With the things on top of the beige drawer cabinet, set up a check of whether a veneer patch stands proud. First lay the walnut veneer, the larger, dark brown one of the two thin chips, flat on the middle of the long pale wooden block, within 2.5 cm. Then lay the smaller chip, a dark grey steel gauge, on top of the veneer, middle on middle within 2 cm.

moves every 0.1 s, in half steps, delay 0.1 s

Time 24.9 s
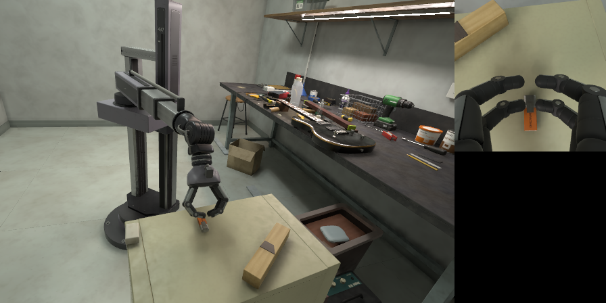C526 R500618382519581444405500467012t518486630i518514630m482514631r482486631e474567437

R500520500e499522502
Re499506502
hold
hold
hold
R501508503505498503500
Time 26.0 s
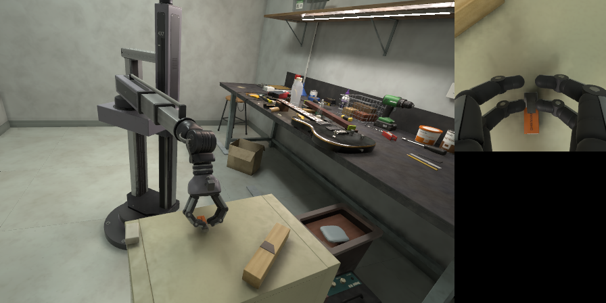C526 R501625383516587454406500466012t518486630i518514630m482514631r482486631e476571433

hold
hold
hold
hold
Rt500503500i500498500m500497500r500503500
Rt500505500i500496500m500495500r500505500
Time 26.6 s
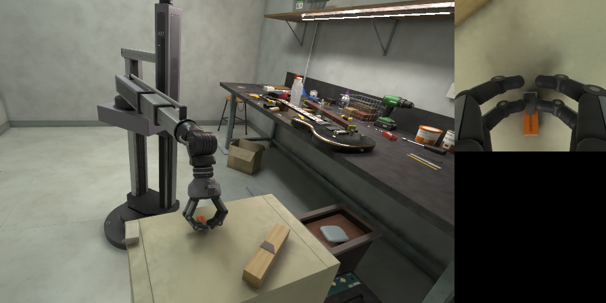C526 R501627383515589458406500466012t518486630i518514630m482514631r482486631e477572429

Rt500505500i500495500m500495500r500505500
Rt500504500i500495500m500499500r500501500
Rt500503500i500495500m500500499
Rt500503500i500495500r500500499
Rt500504500i500496500
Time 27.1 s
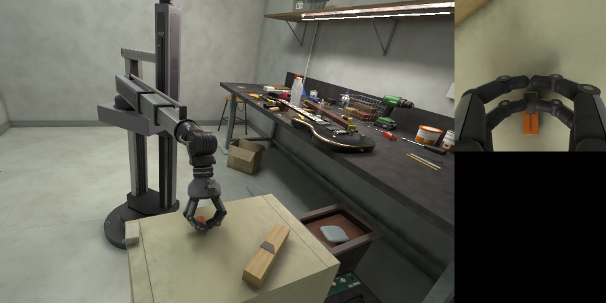C526 R501627383515589458406500466000t518493631i518507630m482512631r482488631e477572429

Rt500500499i500499499m500497499r500503499
Ri500498498m500496498r500504498
Rt500500498
Ri500497498m500495498r500505498
Rt500504498i500494497m500492496r500508496
Rt500501500i500499499m500496498r500504498
hold
R500490500e502490501
R500476500e502476501
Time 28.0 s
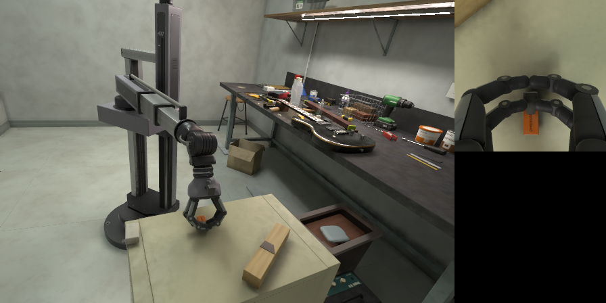C526 R501626383515589458406500466000t518493630i518506630m482512631r482488631e477572429

R500464500e502464501
R500466500e502466501
R500480500e500480500
hold
hold
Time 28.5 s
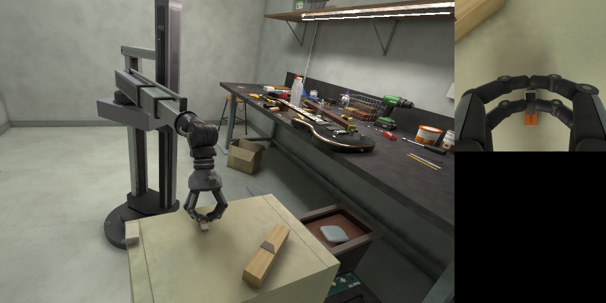C526 R501620383515589458406500466000t518493630i518506630m482512631r482488631e477565429

hold
R513490497490496497500
R526482493481490493500
R543478486480482490500
R559480476484474492500
R575486470491470496500
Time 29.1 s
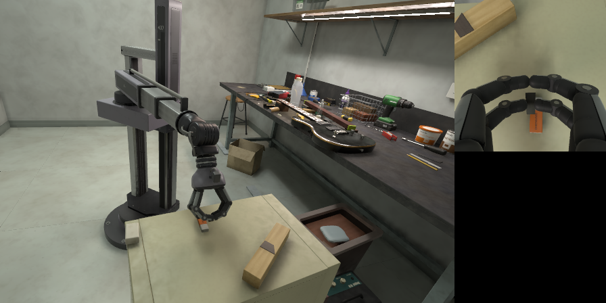C526 R507617380523584450409500458000t518493630i518506630m482512631r482488631e479565431

R581494467496468498500
R582498465498466499500
R583500463498466499500
R584500466501466498500
R581500467501466498500
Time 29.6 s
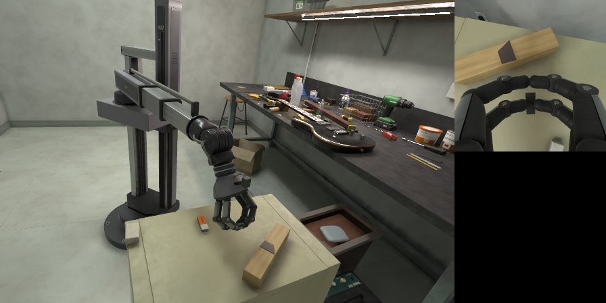C526 R528615372538582456425499434000t518493630i518506630m482512631r482488631e491565417

R579500468500468500500
R571500470500470500500
R556506477504476504500
R538514483508484511500
R523516489509492513500
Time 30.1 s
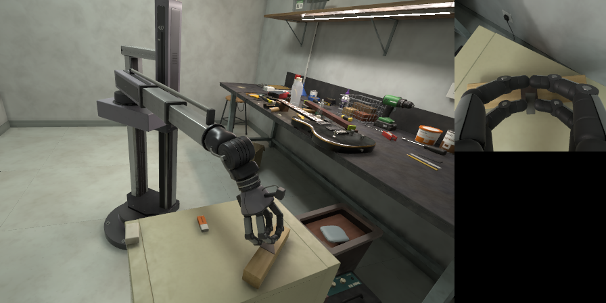C526 R545616365546583468443500418000t518493630i518506630m482512631r482488631e502565405

R513516493509496513500
R504512497507498513500
R503510499506500510500
hold
hold
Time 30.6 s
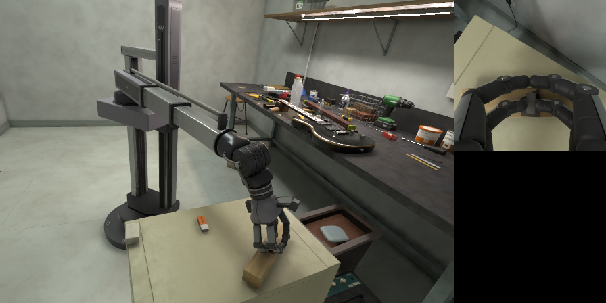C526 R548620363538589475446500416000t518493630i518506630m482512631r482488631e509565399

hold
Rt500500499
Rt500497500i500502500m500499499r500501499
Rt500491502i500510501m500505500r500495500
Rt500487501i500514501m500508500r500491500
Ri500513501m500508500
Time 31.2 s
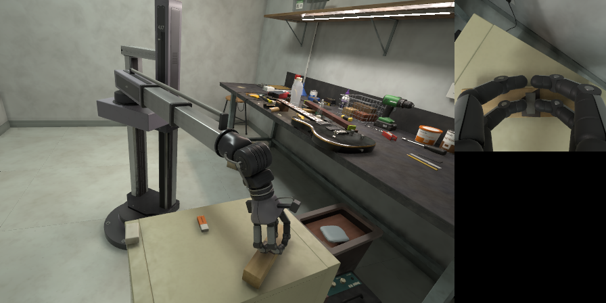C526 R548620363538589476446500416013t518485631i518514630m482516631r482484631e510565398

hold
Ri500503500
hold
Rm500501500
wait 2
R496492503496500491500
R492482507490500484500
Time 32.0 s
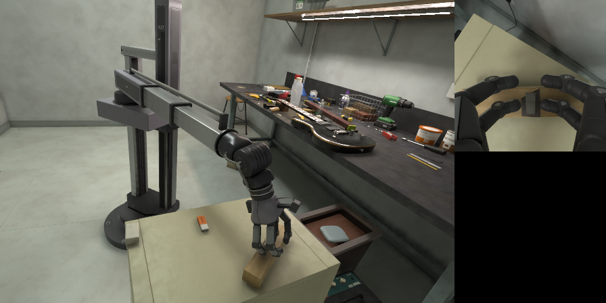C526 R548620363538589476446500416026t518479631i518521631m482521631r482479631e510565398

R478476522486502479500
R468474538487504480500
R452474556489508481500
R438474570488510483500
R431484580492510489500
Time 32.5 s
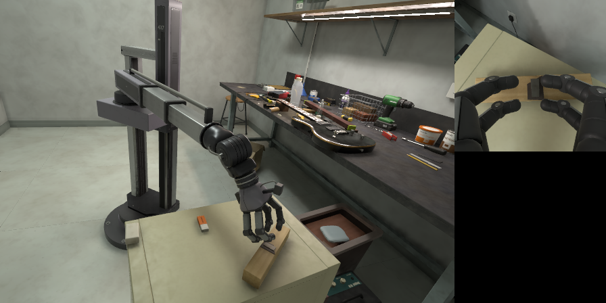C526 R542614370550580466444500417026t518479631i518521631m482521631r482479631e497565411

R436494575497510496500
R445500566500508500500
R450500560500508500500
R463500544500506500500
R474502530500504500500
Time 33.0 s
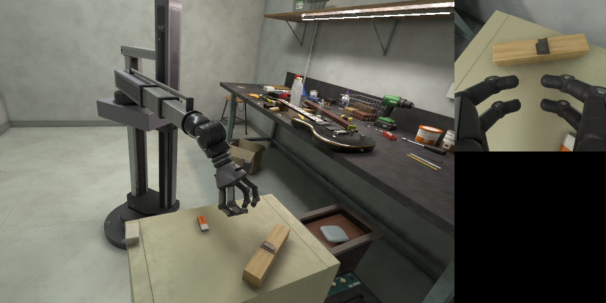C526 R527612389550576459437500422026t518479631i518521631m482521631r482479631e481565434

R488502514
hold
hold
hold
hold
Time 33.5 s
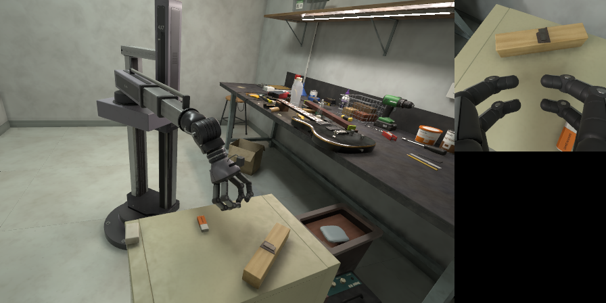C526 R524612393550576458436500423026t518479631i518521631m482521631r482479631e478565438

hold
hold
hold
hold
hold
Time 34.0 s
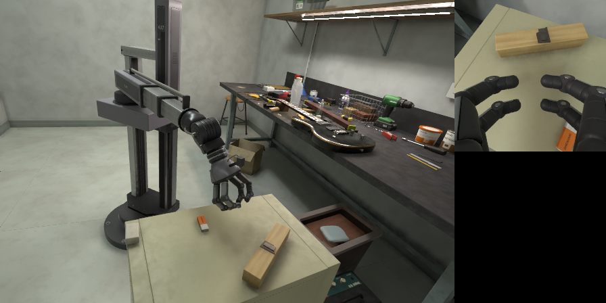C526 R524612393550576458436500423026t518479631i518521631m482521631r482479631e478565438

done
